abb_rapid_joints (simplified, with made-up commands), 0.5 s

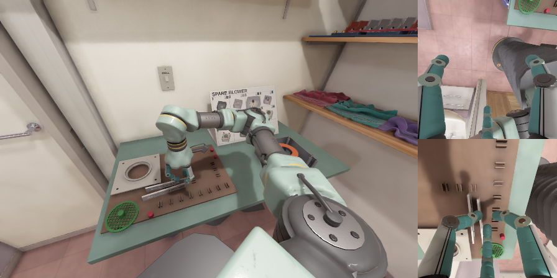R joints 84 48 -74 123 -132 127 83, 407 -212 102, -1 0 -100, -60 80 1, 21, tips 0 -19 147, 16 9 146, -16 9 146. L joints 131 54 -83 116 -108 148 -65, 319 266 347, 0 0 -100, 22 -98 0, 142, tips 0 82 147, 71 -41 147, -71 -41 147. Torso joints 327. Base. Head -42 36. Camera 90 -59 527, 60 -54 -59, -67 -74 0
T_ROB_R: MoveAbsJ [83.9,47.9,-73.8,123.3,-132.0,127.2,82.8], v10, fine, tool0;
T_ROB_R: g_MoveTo 21.4;
T_ROB_R: Set_thumb [0.0,-18.9,146.9];
T_ROB_R: Set_index [16.1,9.3,146.4];
T_ROB_R: Set_middle [-16.2,9.2,146.2];
T_ROB_L: MoveAbsJ [130.9,54.3,-83.2,116.3,-108.4,148.0,-65.5], v10, fine, tool0;
T_ROB_L: g_MoveTo 142.1;
T_ROB_L: Set_thumb [0.0,82.0,146.6];
T_ROB_L: Set_index [71.1,-41.0,146.5];
T_ROB_L: Set_middle [-71.1,-41.0,146.5];
Set_torso [326.8];
Set_base [0.0,0.0,0.0];
Set_head [-41.9,36.0];

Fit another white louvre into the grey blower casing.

T_ROB_R: MoveAbsJ [84.5,33.8,-82.2,111.2,-132.4,118.0,58.2], v200, fine, tool0;
T_ROB_R: g_MoveTo 22.0;
T_ROB_R: Set_index [16.1,9.2,146.4];
T_ROB_R: Set_middle [-16.5,9.3,146.4];
T_ROB_L: MoveAbsJ [130.9,54.3,-83.1,116.4,-108.3,148.0,-65.3], v10, fine, tool0;
Set_base [0.0,0.2,0.0];
